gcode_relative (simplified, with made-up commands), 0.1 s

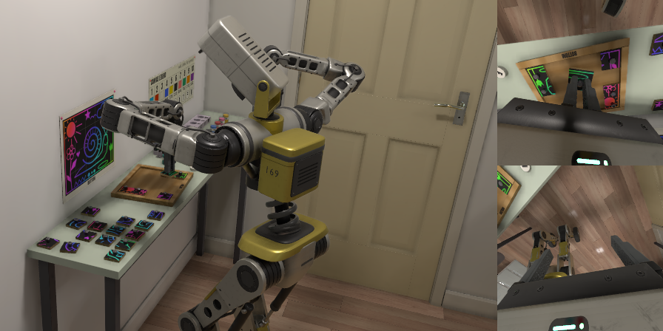R 269 -300 256, 0 0 -100, 0 -100 0, 110. L 407 28 86, -1 0 -100, -9 100 0, 11. Base. Camera -942 1292 904, 57 -72 -39, -76 -65 9

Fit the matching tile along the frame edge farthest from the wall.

T2 G91 G1 X5.1 Y-13.1 Z-6.2 A0.4 B-0.1 C4.8 S0.3
